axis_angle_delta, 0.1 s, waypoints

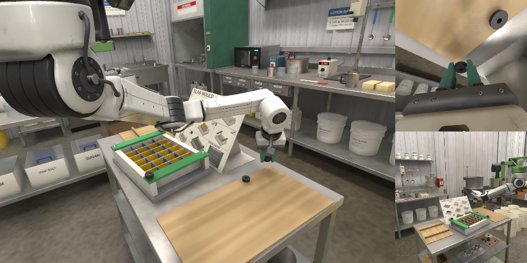R 931 108 72, 20 26 -94, -79 61 0, 28. Base. Camera 331 -412 526, 46 79 -39, 85 -53 -7

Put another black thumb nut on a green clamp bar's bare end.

position: -6.8 3.0 5.2; rotation: -0.01 0.02 1.00 14.5; gripper: 0.1
base: 0.0 0.0 0.0
